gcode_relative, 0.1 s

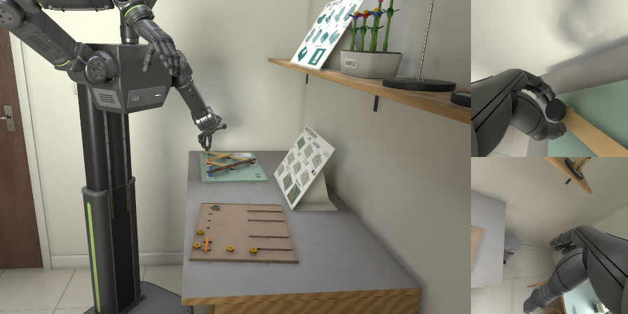R 454 -305 581, 0 0 -100, 100 0 0, 81, tips 13 -10 103, 18 89 104, 3 90 105, -11 90 102, -24 88 86. L -83 695 60, 1 1 -100, 91 -41 0, 39, tips 13 -14 104, 20 -65 105, 6 -65 105, -8 -33 54, -18 -32 49. Base. Camera 1067 -1019 657, -46 83 -30, 87 50 3

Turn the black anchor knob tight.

T2 G91 G1 X-0.8 Y0.0 Z-1.0 A0.0 B-0.1 C9.2 S39.0
